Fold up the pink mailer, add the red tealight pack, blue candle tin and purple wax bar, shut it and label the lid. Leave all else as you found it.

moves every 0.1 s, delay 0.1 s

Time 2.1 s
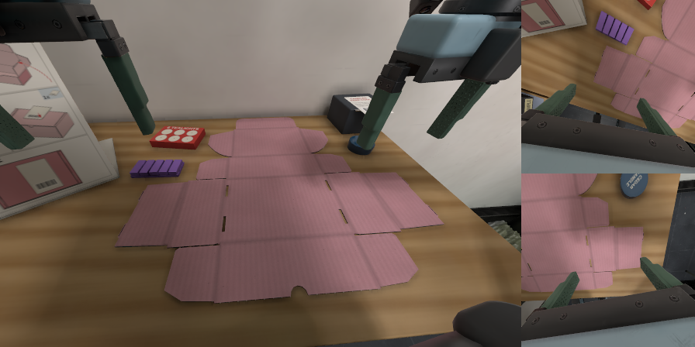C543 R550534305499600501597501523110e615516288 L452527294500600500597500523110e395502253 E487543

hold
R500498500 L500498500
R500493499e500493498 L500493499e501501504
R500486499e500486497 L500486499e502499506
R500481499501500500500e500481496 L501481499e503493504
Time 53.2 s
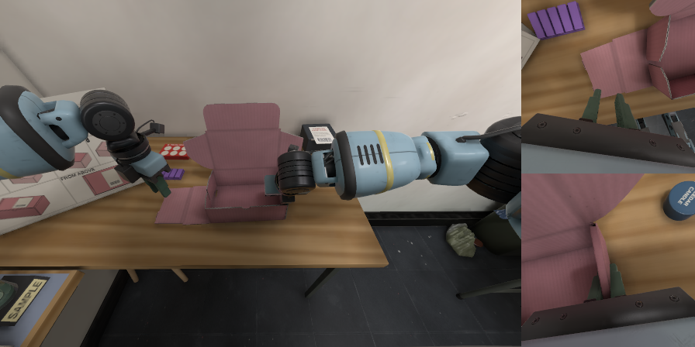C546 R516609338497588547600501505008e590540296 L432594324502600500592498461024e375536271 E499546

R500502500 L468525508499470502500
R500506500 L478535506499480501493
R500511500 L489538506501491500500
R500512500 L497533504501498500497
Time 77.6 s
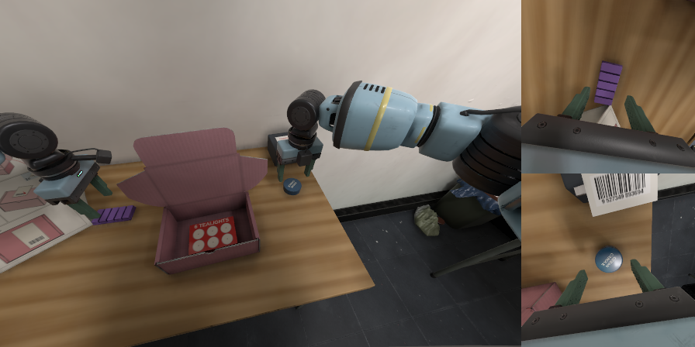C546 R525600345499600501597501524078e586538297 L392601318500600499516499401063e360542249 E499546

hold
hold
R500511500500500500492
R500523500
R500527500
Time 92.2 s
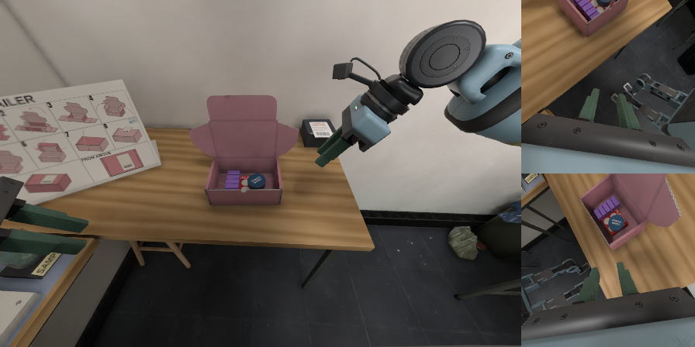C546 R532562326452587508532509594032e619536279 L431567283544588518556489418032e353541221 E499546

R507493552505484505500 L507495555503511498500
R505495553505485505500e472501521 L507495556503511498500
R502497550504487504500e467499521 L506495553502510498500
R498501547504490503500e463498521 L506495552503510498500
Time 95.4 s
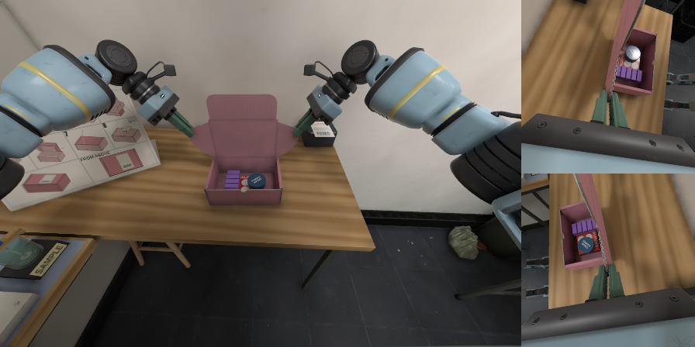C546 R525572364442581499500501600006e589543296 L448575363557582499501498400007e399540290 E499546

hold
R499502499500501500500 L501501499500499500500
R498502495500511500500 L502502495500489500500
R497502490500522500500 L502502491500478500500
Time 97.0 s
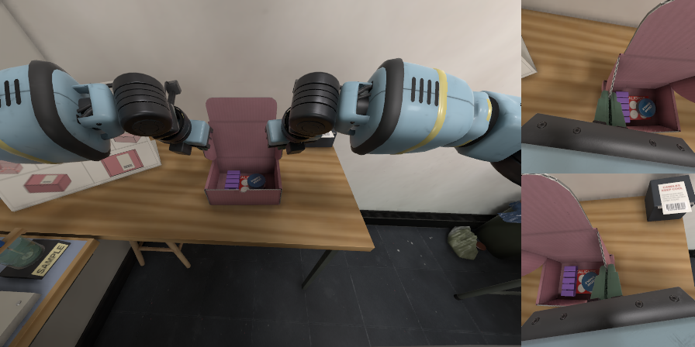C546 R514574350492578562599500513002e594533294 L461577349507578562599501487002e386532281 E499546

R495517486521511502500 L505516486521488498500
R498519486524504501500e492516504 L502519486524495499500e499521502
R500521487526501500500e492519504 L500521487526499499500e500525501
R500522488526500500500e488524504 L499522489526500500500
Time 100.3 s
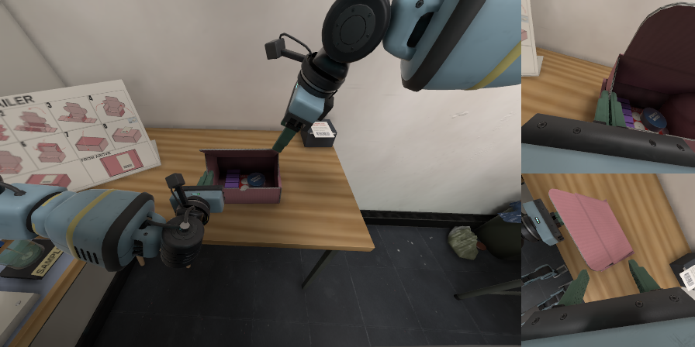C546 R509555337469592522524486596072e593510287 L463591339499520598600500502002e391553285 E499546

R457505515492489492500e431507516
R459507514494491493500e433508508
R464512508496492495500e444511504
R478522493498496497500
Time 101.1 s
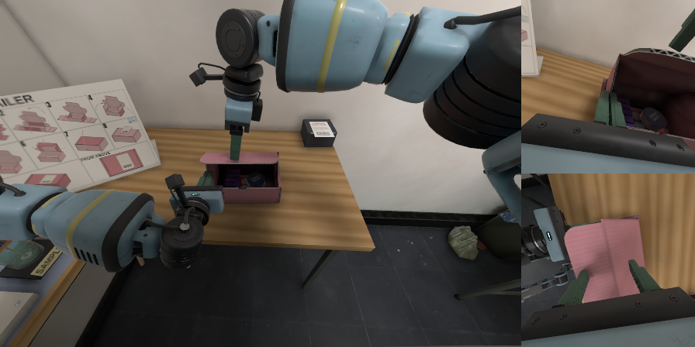C546 R484566339482598502499497600072e560516296 L463591338499520598600499501002e392553285 E499546

R500516500518500501500e512487495 L500499500499501499512
R501508501511500501500
L500500500500500500500
L500501501
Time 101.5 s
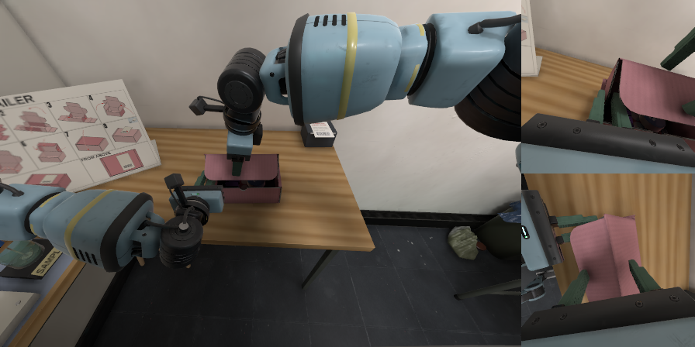C546 R484576338481595526499473596072e565513295 L463591339500520598600499501014e391553285 E499546

L500500497499501501516
L498497484497504502500
L494495478495509505500
L488496487491517510500
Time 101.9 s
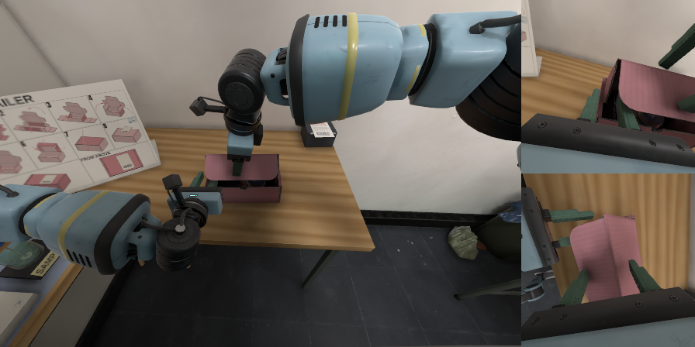C546 R484576338481595526499473596072e565513295 L462590335502521598600500498030e389552284 E499546

L484498498487523513500e456463461
R500501501 L482499502485525514500e459467455
L484498502485525514536e466473457
Re500498499 L489499503486525513500e481471470
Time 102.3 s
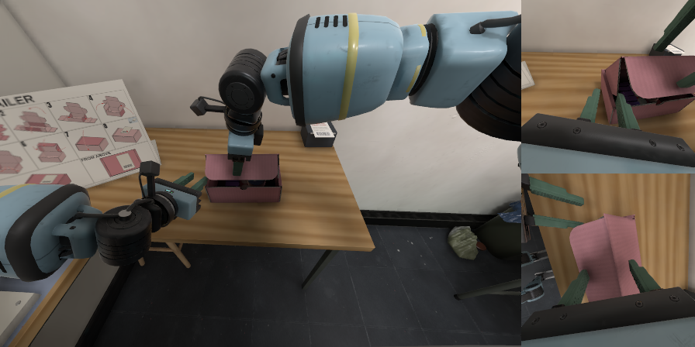C546 R484576338481595526499473596072e565513295 L456589333525540588593515467030e372540269 E499546

R500501501501500500500 L494500504487524512500e496463485
L497500504489519510500
L500498505493513507500
L501501504494509505500
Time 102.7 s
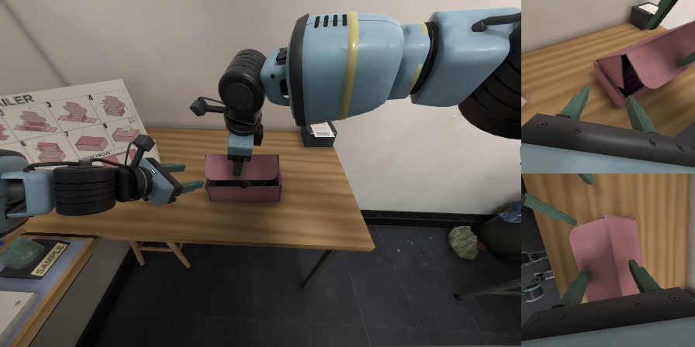C546 R484576338481595527499473596072e565512295 L453589334543561567573521435066e369525260 E499546

R500501501 L502502503495508505500
L502501503495508505500
L500501504495508505500e520472507
L500501504495508505500e514484506
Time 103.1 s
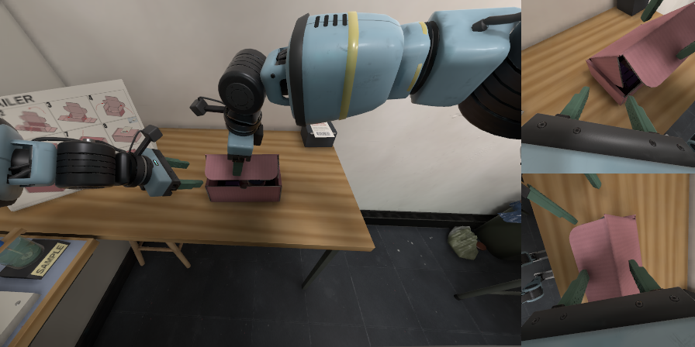C546 R484576338481595527499473596072e565512295 L453589335546569555562520424066e376512263 E499546

L501502503495508505500e510493507
L502501504495508505500
L502501504495509505500
L502502503495509505500
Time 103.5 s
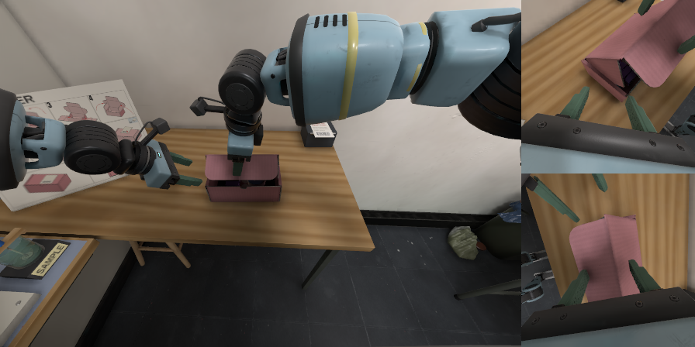C546 R484576338481595527499473596072e565512295 L453589337547576545551519416066e381508266 E499546

L501502503495509504500
L502501504495510505500e499518509
L503502507492515509500e506523518
L504505511488522513500e519524529
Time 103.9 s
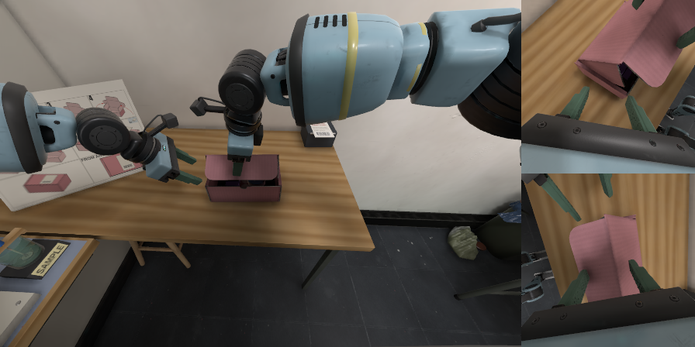C546 R484576338481595527499473596072e565512295 L454590339546583532537515408066e380515270 E499546

L509513513487523512500
L514521513489520511500
L511521508493512507500
L504517503
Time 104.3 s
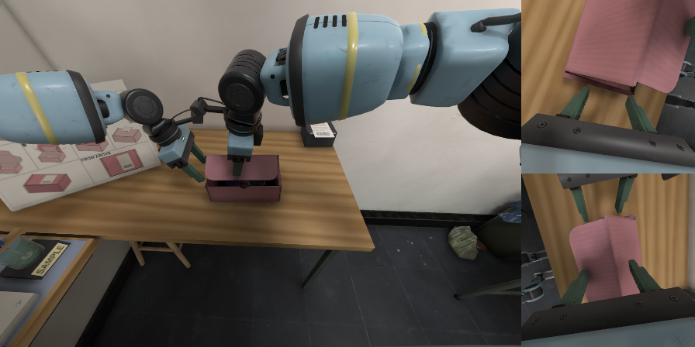C546 R484576338481595527499473596072e565512295 L457594343538592506508503400066e392524284 E499546

L499511501
L498511500500500501500
hold
hold
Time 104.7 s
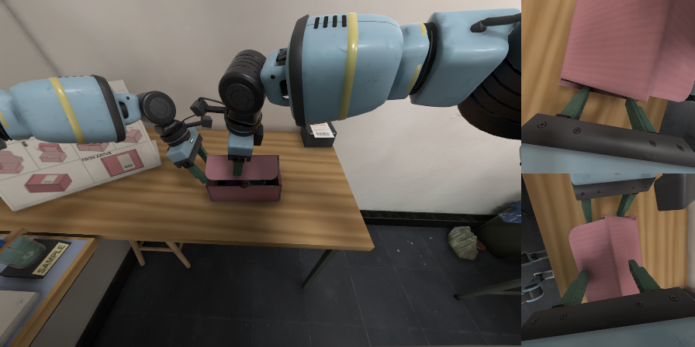C546 R484576338481594527499472596072e565512295 L459598346535594500501500400065e395526287 E499546

R500507507502501500500
R501512512503501500500
R501514515498500500500
R501514516492500500500
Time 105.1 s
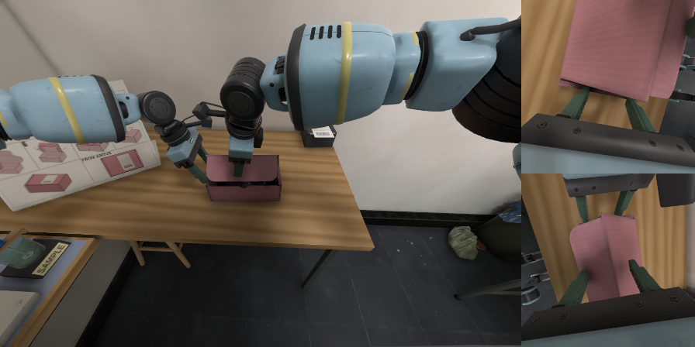C546 R485579340482594528500471596072e565514296 L459598346535594500501500400065e395526287 E499546

R501514516488500500500
R501513515486500500500
R501511513486500500500
R501509511487500500500
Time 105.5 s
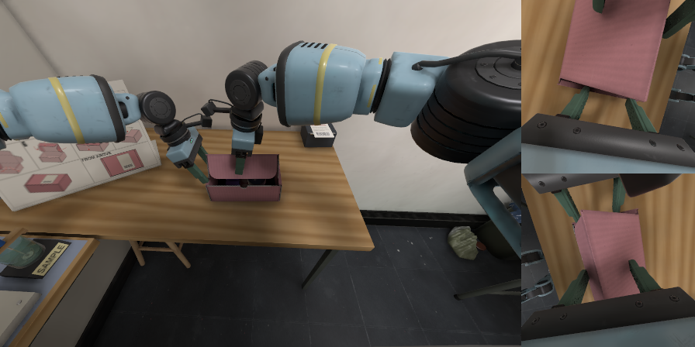C546 R485584346481598509500490600072e560523299 L459598346535594500501500400065e395526287 E499546

R500506508493500500500
R500503504498500500500
hold
hold
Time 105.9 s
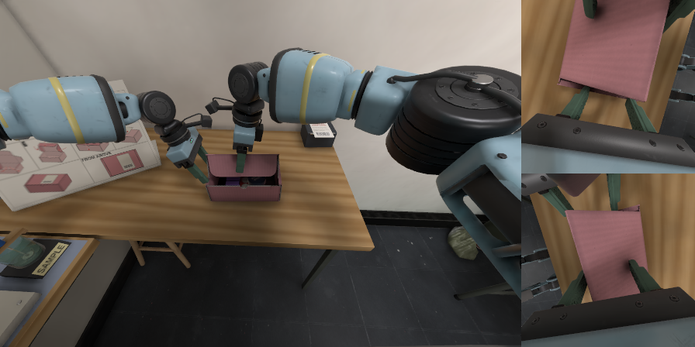C546 R485585348481598500500500600072e554528299 L459598345535594500501500400065e395526287 E499546

R500507500503500500500
R500513499507500500500
R500515496510500500500
R500515494510500499500
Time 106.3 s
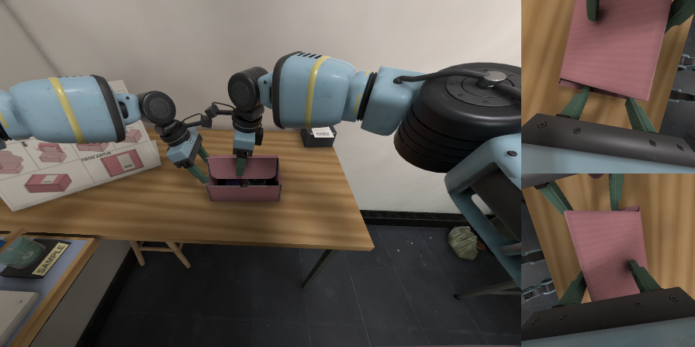C546 R485587347481598508500492600072e557528300 L459598346535594500501500400065e395526287 E499546

R500514492509500499500e510491498
R500512491508500500500e507490498
R500508493
hold
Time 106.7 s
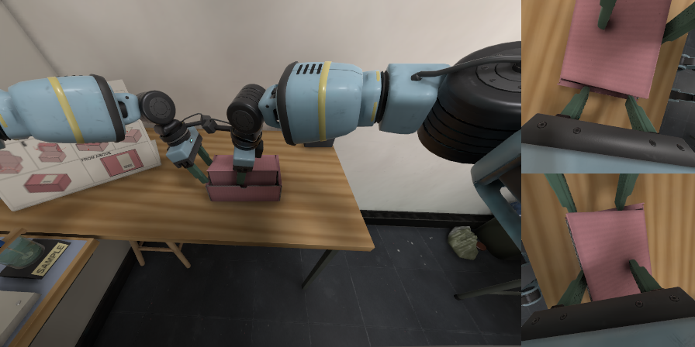C546 R485591344482596523500477597073e562523299 L459598345535594500500500400065e395526286 E499546

hold
hold
R500503498498500500519
R500503494496500500500
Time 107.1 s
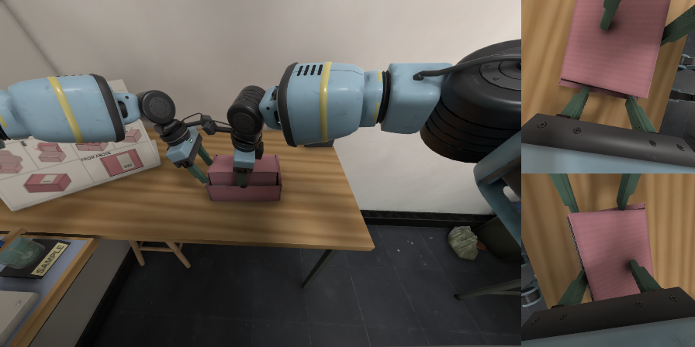C546 R485591343482596523500477597073e562523298 L459598345535594500500500400065e395526286 E499546

R500504490494499500500
R499506492493499500500
R499512494492500500500
R499514497494500500500
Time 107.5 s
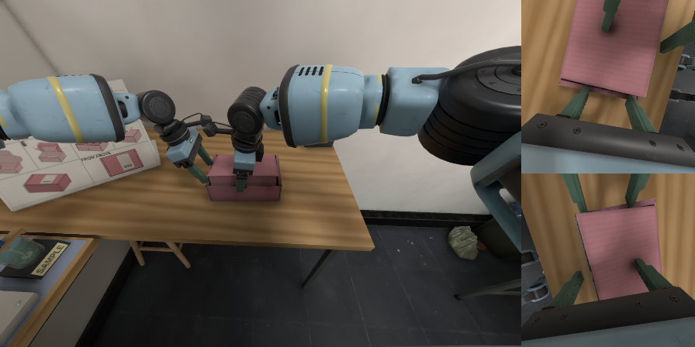C546 R485593340482597515500484599093e563524299 L459598345535594500500500400065e395526286 E499546

R499513498496500500500
R499511499
R499510499
hold
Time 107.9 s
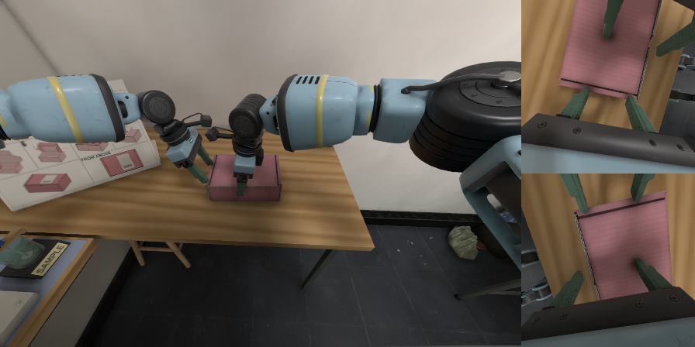C546 R485596340481598512500488599092e562527300 L459598345535594500500500400065e395526286 E499546

hold
R505492502500499500460e505492498 L499498500500500501500e500495499
R513479505504499501460e516482496 L500485503503500500460e499488496
R533474514516498503460e540475491 L505473512513501498460
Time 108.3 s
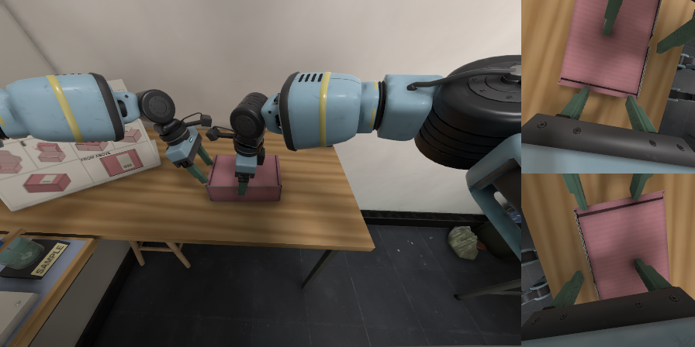C546 R487594340481597514500485599084e563526299 L459596345535594500500500400066e395525286 E499546

R551481520527496504460e559475485 L509471519522501496460
R557485521530495504468 L511477519522501495460
R554487521529495504500 L508485516517501496468
R551489522527496504500 L504492511510500497500
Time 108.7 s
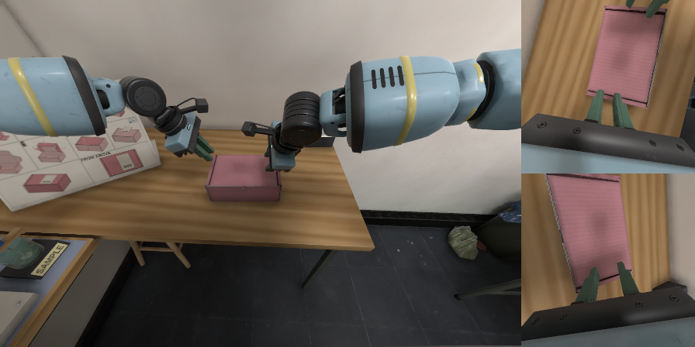C546 R508585348475583549496448586030e585516293 L463586353540588525499528404010e392520282 E499546

R550490522527496504500 L502497504
R552493523527495503500e557539477 L501499500501500500500
R555498527526495503500 L500500500
R557504531524496503500
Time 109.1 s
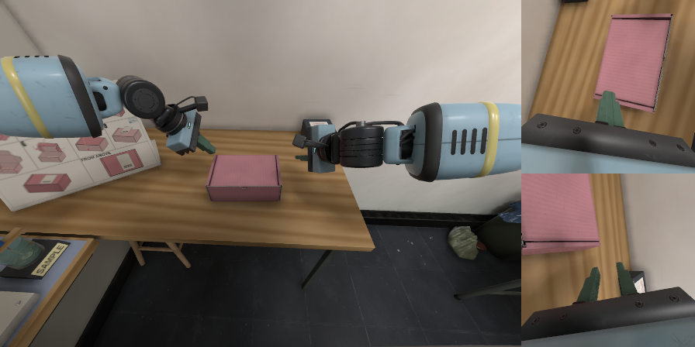C546 R531582358466556576495419558030e611525283 L464584354542585531500534406000e391520281 E499546

R556509533521496502500
R553512532518497501500
R546512527516497500500
R539510523514497500500
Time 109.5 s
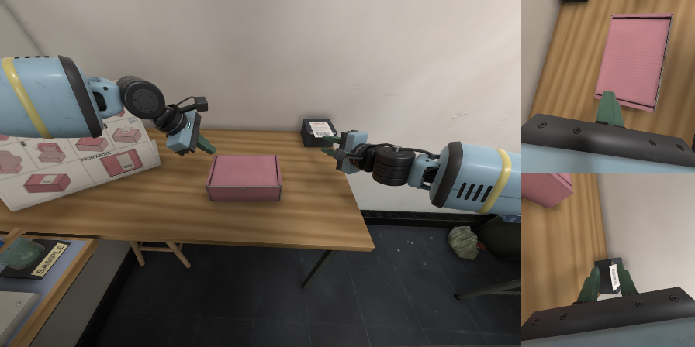C546 R555586372461530587495405531030e626545272 L463584354542586531500534406000e391520281 E499546

R531509520512498501500
R519508517509499501500
R511507514508499501500
R508506513508500502500
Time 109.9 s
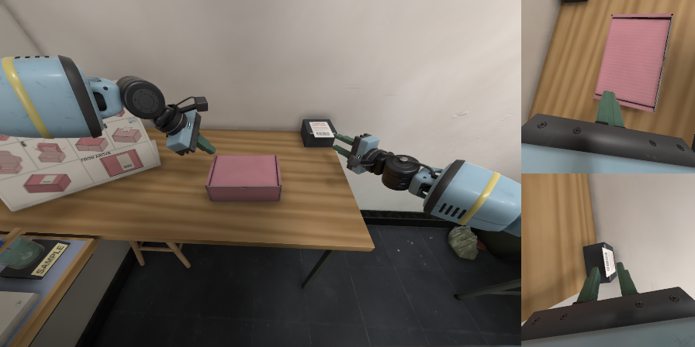C546 R567589380458516589495401515030e628562266 L463584354542586531500534406000e391520281 E499546

R509507513507500502500
R505507514507499502500
R500508515508500503500
R497509513507501503500
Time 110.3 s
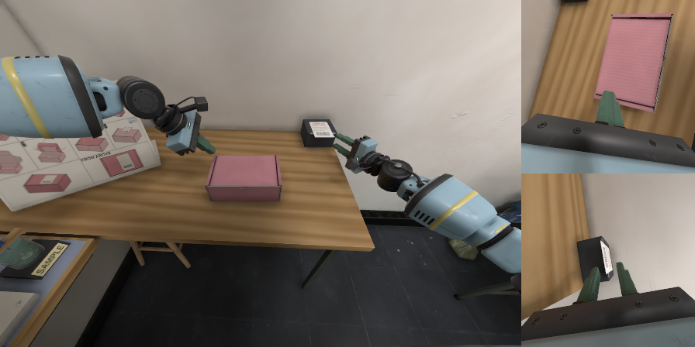C546 R569593386456505590498400505030e621580265 L463584354542586531500534406000e391520281 E499546

R499506508504501502500
R500501503502501501500
hold
hold
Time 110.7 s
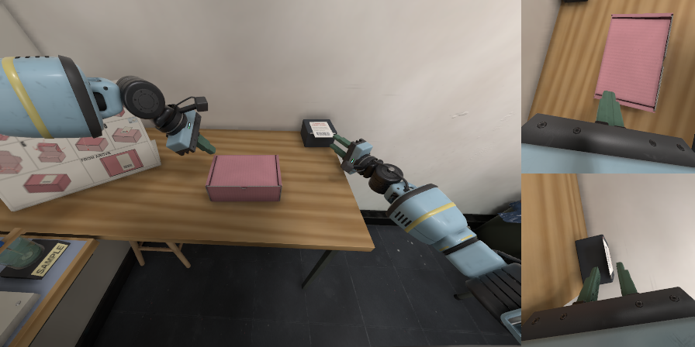C546 R569596389457500590500400500030e611593264 L463584354542586531500534406000e391520281 E499546

hold
hold
hold
R496499509500500500492
R491499519
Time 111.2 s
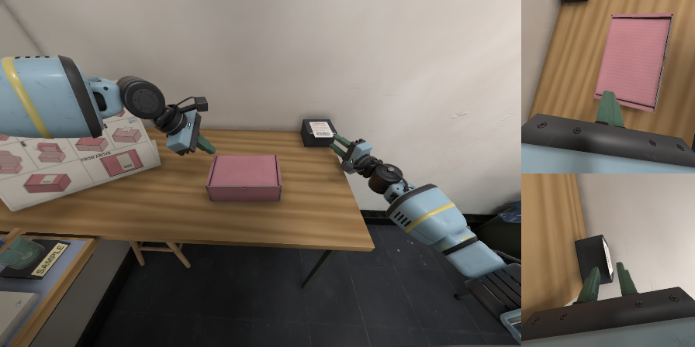C546 R569595389457499590500400499030e611593264 L463584354542586531500534406000e391520281 E499546

R489500521
R491500518500500500478
R495500510
R499500503
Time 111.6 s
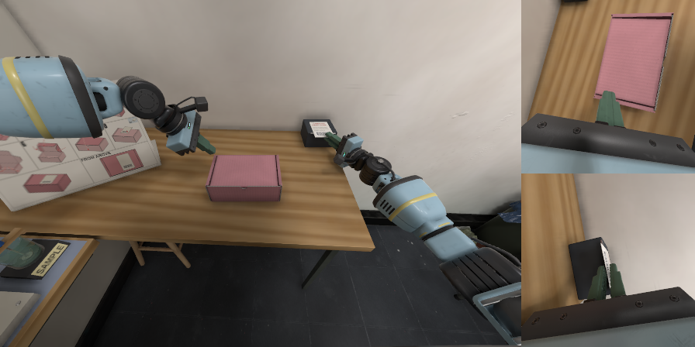C546 R565595397457499590500400499008e603593271 L463584354542586530500534406000e391520281 E499546

hold
R500499501
R501494501
R500486501
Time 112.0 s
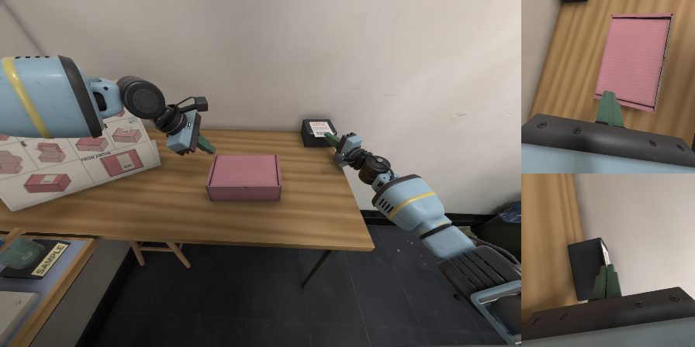C546 R565595398457499590500400499000e602592272 L463584354542586531500534406000e391520281 E499546

R500476500
R498470496
R486473484
R472483470
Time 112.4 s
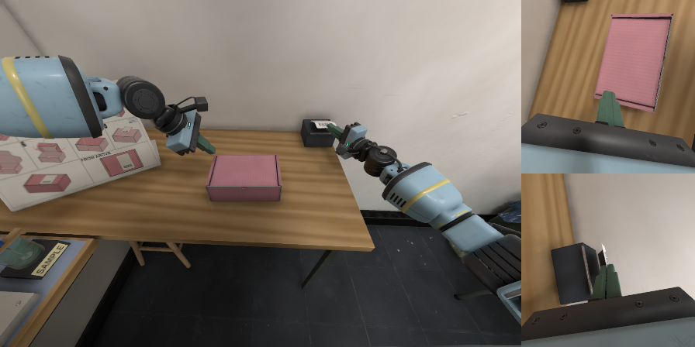C546 R563584396458499591500400499000e609584274 L463584354542586531500534406000e391520281 E499546

R465492461
R462498458
R461500457e509488497
R461499457e504493499
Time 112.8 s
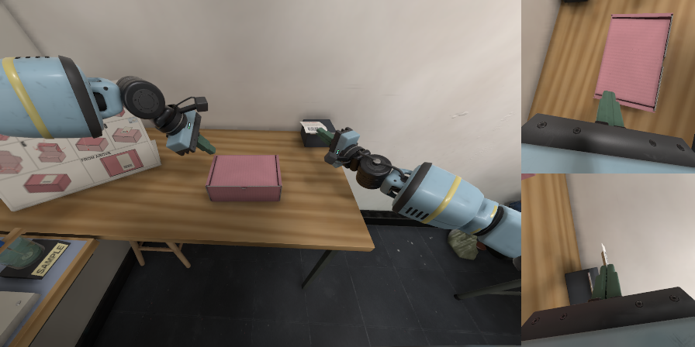C546 R548580379458499591500400500000e620572271 L463584354542586530500534406000e391520281 E499546

R461498458e500499501
R461499458e495504504
R459500461e489508507
R458501464e483511510
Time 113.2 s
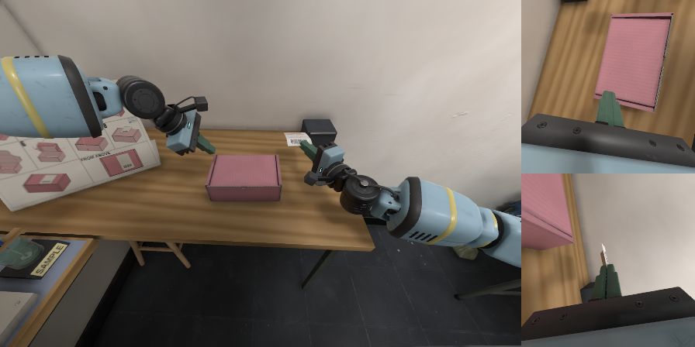C546 R530580360458500591500400500000e620571272 L463584354542586530500534406000e391520281 E499546

R456505468e477515513
R456508472e471519515
R455509476e466520515
R456511479e463520514
